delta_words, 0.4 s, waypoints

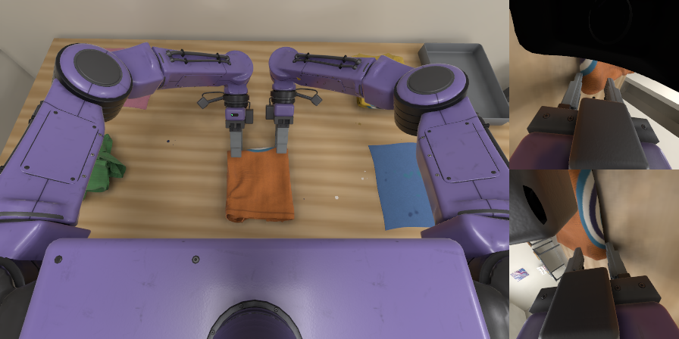R 75 620 322, -1 70 -71, 1 71 70, 44. L -51 619 310, -1 71 -71, -1 -71 -71, 44. Base. Head 0 68. Camera 653, 0 93 37, 100 0 0

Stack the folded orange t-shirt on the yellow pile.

R down 1 near 10 L down 1 near 10 B500500500
